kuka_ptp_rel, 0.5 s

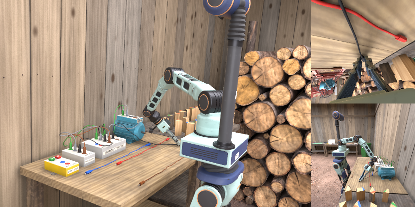R joints 33 73 3 68 -49 68 -40, 396 -438 29, -54 -45 -71, 64 -77 0, 13. Torso joints 426. Base. Camera -438 1335 646, 49 -85 -19, -86 -51 6

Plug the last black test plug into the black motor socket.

PTP_REL {A1 7.50, A2 -13.10, A3 4.84, A4 4.81, A5 9.17, A6 0.73, A7 -5.31}
GRIP(6.9)
